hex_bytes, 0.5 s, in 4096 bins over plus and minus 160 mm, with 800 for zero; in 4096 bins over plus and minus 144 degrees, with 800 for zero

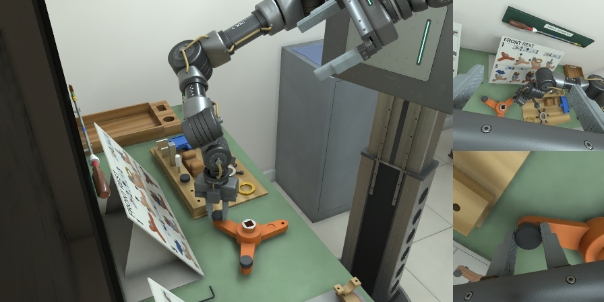R -41 797 867, -1 100 -1, 98 1 -21, 31. L 141 252 679, -82 56 10, -12 -34 93, 110. Base. Camera 843, -1 56 83, 100 2 0

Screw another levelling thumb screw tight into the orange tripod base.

7FF80180080480395CD05800800800800800800000800800800
